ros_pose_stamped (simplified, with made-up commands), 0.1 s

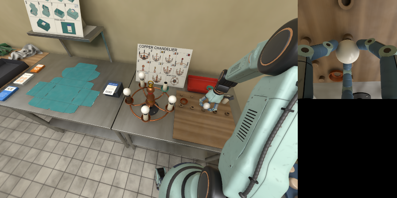R 411 -217 923, 0 0 -100, -66 75 0, 38, tips 0 -27 146, 23 13 146, -24 14 147. Base. Head -4 54. Camera 43 205 1547, 59 -4 -81, -7 -100 0
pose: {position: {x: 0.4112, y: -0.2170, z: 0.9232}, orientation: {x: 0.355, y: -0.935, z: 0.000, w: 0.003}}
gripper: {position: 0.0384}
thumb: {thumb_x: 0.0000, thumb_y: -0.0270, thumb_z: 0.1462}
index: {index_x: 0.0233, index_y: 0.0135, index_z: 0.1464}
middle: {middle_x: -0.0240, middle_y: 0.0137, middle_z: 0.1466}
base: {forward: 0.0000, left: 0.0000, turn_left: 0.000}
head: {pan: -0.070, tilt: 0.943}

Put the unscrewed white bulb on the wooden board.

pose: {position: {x: 0.4112, y: -0.2170, z: 0.9194}, orientation: {x: 0.355, y: -0.935, z: 0.001, w: 0.002}}
gripper: {position: 0.0239}
thumb: {thumb_x: 0.0000, thumb_y: -0.0127, thumb_z: 0.1408}
index: {index_x: 0.0026, index_y: 0.0032, index_z: 0.1365}
middle: {middle_x: -0.0036, middle_y: 0.0027, middle_z: 0.1374}
base: {forward: -0.0001, left: 0.0000, turn_left: 0.000}
